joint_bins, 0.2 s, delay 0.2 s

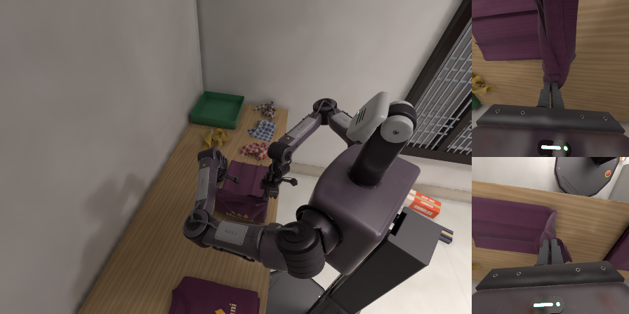R joints 83 33 -103 121 -72 -22 132, 363 -59 226, 15 8 -99, -69 72 -4, 4. L joints 63 21 -68 77 -79 -35 156, 567 62 225, 26 -9 -96, -35 92 -18, 3. Torso joints 880. Base. Camera 13 527 1145, 48 -52 -70, -72 -69 2

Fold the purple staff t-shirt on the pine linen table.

128 123 128 129 125 127 134 4 126 133 129 135 127 128 129 4 128 148 96 128
